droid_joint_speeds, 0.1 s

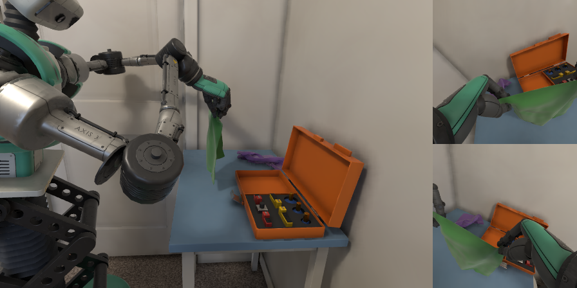R joints 64 29 -44 121 27 -102 77, 527 -55 1037, 23 28 -93, 94 -30 15, 0, tips 14 38 126, 25 49 125, 7 52 127, -10 43 56, -22 41 51. L joints 110 55 -95 102 84 -49 45, 587 122 1024, 1 -32 -95, -97 22 -9, 0, tips 14 -38 126, 25 -49 125, 6 -52 127, -10 -43 56, -22 -42 51. Torso joints 223. Base. Camera 242 -723 1175, 37 87 -31, 92 -38 3

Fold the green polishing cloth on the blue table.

[0.00, 0.00, 0.00, 0.00, 0.00, 0.00, 0.00, 1.00, 0.000, 0.000, 0.000, 0.000, 0.000, 0.000, 0.000, 0.000, 0.000, 0.000, 0.000, 0.000, 0.000, 0.000, 0.000, -0.75, -0.02, 0.92, 0.00, -0.32, -0.39, -0.07, 1.00, 0.000, 0.000, 0.000, 0.000, 0.000, 0.000, 0.000, 0.000, 0.000, 0.000, 0.000, 0.000, 0.000, 0.000, 0.000, 0.000, 0.000, 0.000, 0.00]
